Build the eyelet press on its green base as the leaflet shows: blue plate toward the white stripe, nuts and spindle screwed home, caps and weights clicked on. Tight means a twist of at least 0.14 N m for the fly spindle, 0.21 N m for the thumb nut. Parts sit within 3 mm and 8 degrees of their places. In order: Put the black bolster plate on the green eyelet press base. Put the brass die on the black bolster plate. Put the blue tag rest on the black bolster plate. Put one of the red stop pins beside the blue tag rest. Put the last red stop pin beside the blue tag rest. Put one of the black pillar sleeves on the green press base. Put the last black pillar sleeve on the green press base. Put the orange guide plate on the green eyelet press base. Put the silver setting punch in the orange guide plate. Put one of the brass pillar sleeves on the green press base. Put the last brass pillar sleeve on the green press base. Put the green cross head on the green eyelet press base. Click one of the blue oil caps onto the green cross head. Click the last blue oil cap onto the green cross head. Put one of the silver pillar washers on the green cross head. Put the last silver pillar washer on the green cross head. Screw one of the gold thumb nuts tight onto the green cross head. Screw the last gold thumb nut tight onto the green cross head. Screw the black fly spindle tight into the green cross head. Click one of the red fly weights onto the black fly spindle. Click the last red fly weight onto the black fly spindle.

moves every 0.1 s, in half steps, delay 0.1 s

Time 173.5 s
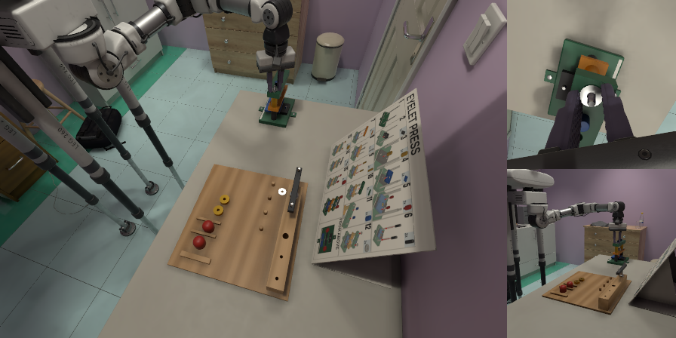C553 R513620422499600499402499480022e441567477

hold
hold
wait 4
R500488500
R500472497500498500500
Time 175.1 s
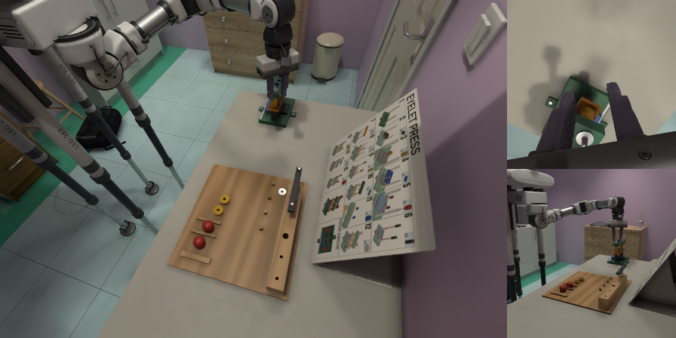C553 R513614400503600491409499459035e448564469

R506522382488466492500
R504522381488466492500
R506522382490466490500
R506522382490466490500
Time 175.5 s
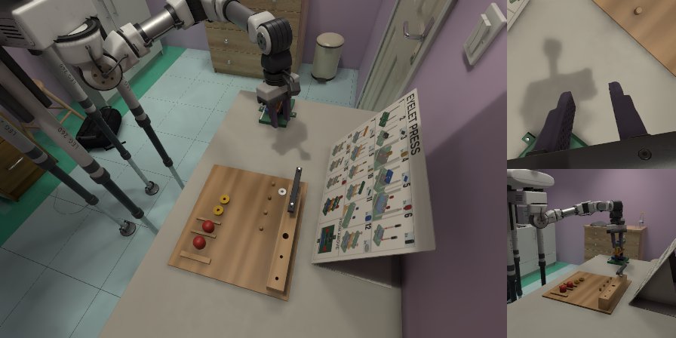C553 R514619376510598486421499438037e457564459

R504522384490466490500
R504520387490466490500
R503526402493470490500
R504532422496478493500
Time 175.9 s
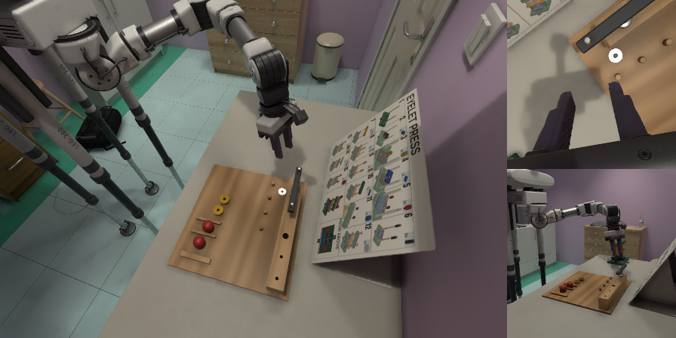C553 R515623352520597483438499421037e465564444

R503534453497486494500
R501532479
R501520496499498499500
hold
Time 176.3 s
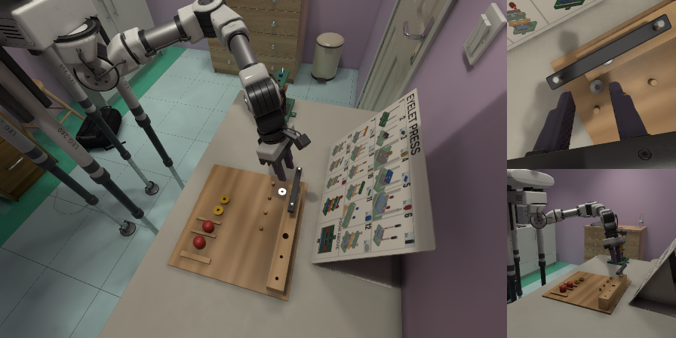C553 R516630341526595484448500415037e469566435

hold
hold
R500512500
R499526499
R499546499
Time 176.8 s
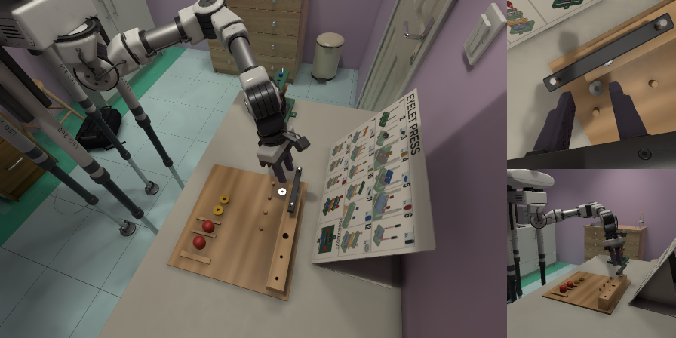C553 R516631341526595483448499415037e469567435

R499558499
R500566500
R500564500
R499560501
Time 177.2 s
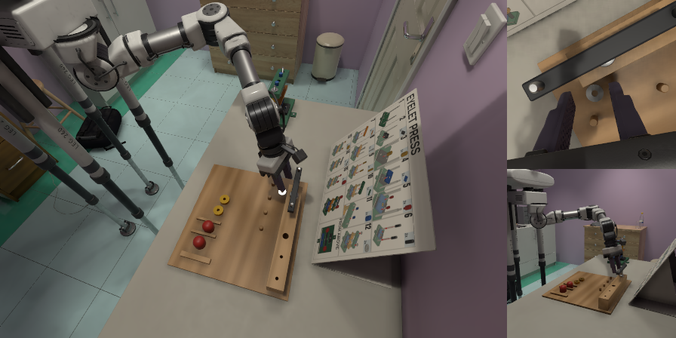C553 R516642340526595484448499415037e470572434

R500550500
R500536500
R501522501
hold
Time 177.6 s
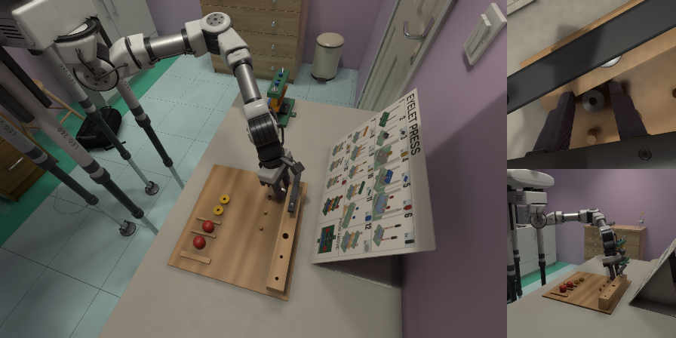C553 R515653340526595484448499415037e471577434

R500502500
R500502500500500500464
hold
hold
hold
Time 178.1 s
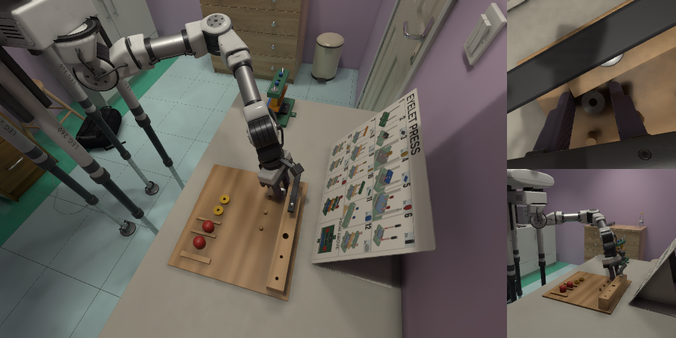C553 R515654341526595483448499415035e471578434

hold
hold
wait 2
R500486500
R500466500
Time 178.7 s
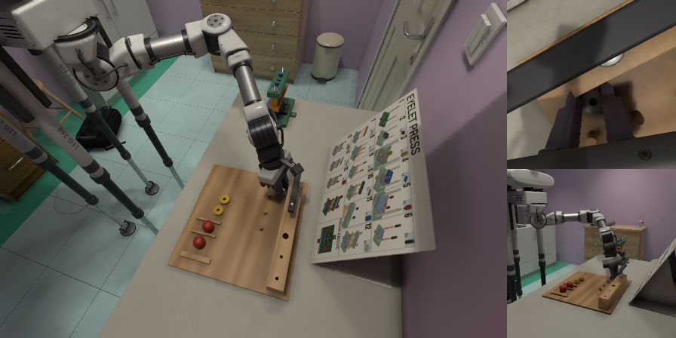C553 R515654341526595484448499415021e471578434

R500432500
R499404501
R500390506500498500500
R502394515501496501500
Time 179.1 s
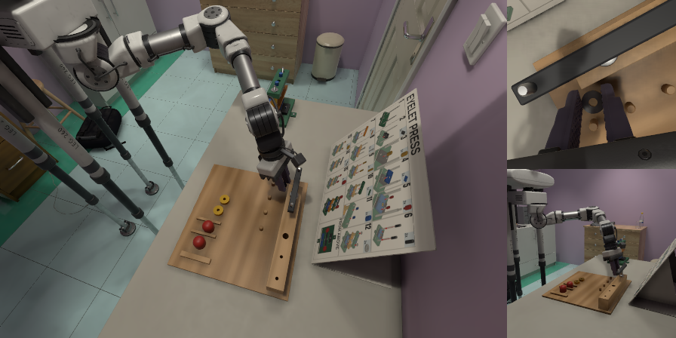C553 R515642341526595483448499415021e470571435

R503420541501490501500
R505446571500482500500
R506466599500474500500
R510474616500470500500e459484577
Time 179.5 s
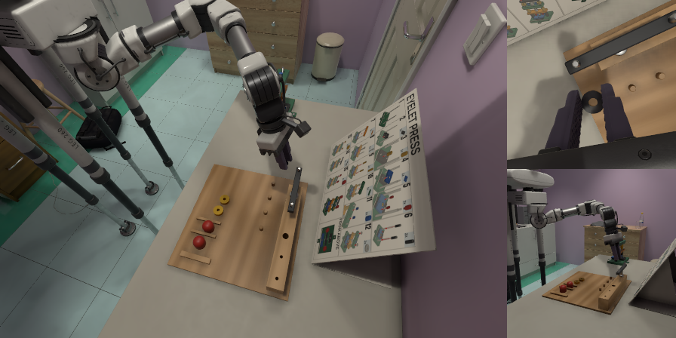C553 R516624349527595486454499411021e466562441

R510478624500468500500e453488580
R509476626500466500500
R509476626501466501500
R507476624501466501500
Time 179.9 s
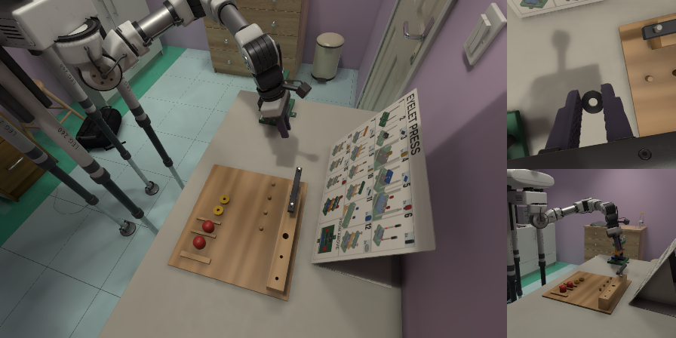C553 R518619373530595492475499403021e456559457

R509478626501468501500
R509476626500468500500
R510476624500466500500
R510478624500466500500
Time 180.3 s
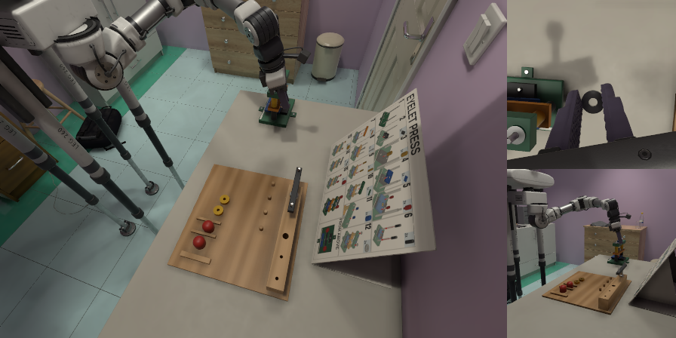C553 R520614399530595499498499400021e444555470

R509484626500468500500
R507488627500468500500
R509494628501466501500
R509498623501466501500
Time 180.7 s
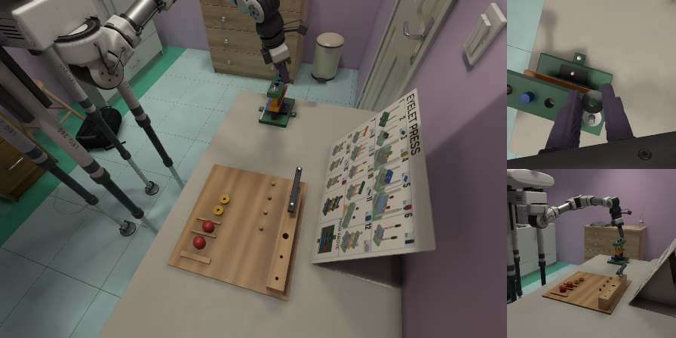C553 R522610425530595505522499402021e433554478

R508502609501472499500
R506504588501478499500
R503512552500486500500
R502520524
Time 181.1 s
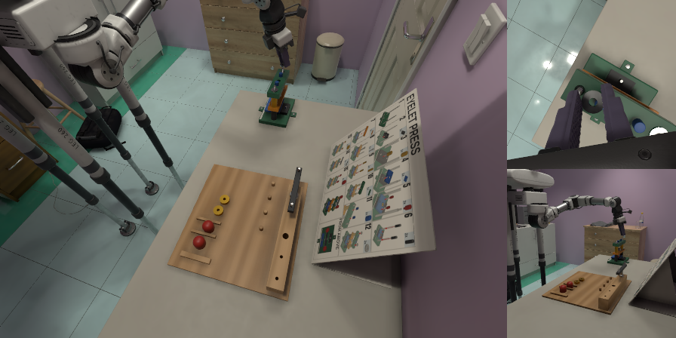C553 R523610447528595512541499409021e427554483

R502516507
hold
hold
R500500500500498500500
R500500500
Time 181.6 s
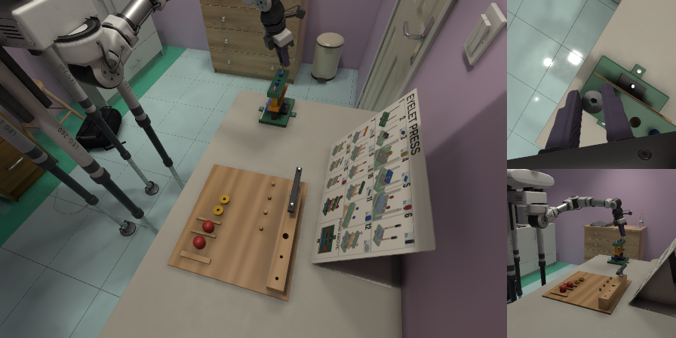C553 R524613450528595512544499410021e426556484

R500502500
R500506500
R500512500
R500516500
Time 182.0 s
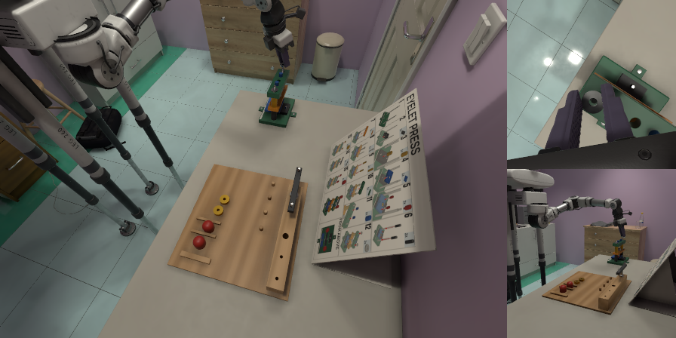C553 R524614450527595513544499410021e426556483

R500518500
R500518500
R500520500
R500518500
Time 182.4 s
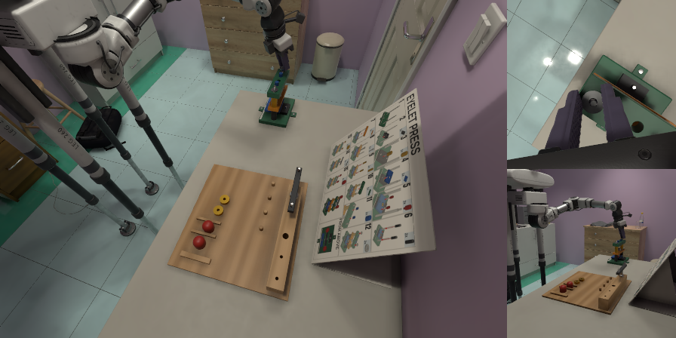C553 R524617450527595513544499410021e427557484

R500512500
hold
hold
R500500500500500500511
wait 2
